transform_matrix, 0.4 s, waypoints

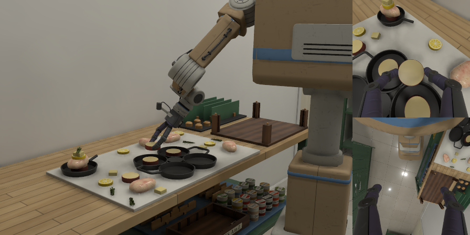R 282 28 536, 0 0 -100, 0 100 0, 126, tips 0 -74 146, 0 74 147. L -29 598 70, -37 51 -77, 80 60 1, 52, tips 0 35 146, 0 -35 147. Base. Camera -1359 -126 544, 88 42 -24, 43 -90 0
right matrix: -1.000 -0.001 -0.002 0.282 -0.001 1.000 -0.003 0.028 0.002 -0.003 -1.000 0.536; gripper: 0.126; thumb: 0.000 -0.074 0.146; index: 0.000 0.074 0.147
left matrix: -0.463 0.804 -0.375 -0.029 0.618 0.595 0.514 0.598 0.636 0.006 -0.772 0.070; gripper: 0.052; thumb: 0.000 0.035 0.146; index: 0.000 -0.035 0.147
base: 0.000 0.000 0.000

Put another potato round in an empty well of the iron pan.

right matrix: -1.000 -0.001 0.000 0.282 -0.001 1.000 -0.002 0.030 0.000 -0.002 -1.000 0.536
left matrix: -0.336 0.901 -0.274 -0.077 0.701 0.434 0.566 0.525 0.629 -0.002 -0.777 0.071; gripper: 0.038; thumb: 0.000 0.029 0.145; index: 0.000 -0.025 0.146
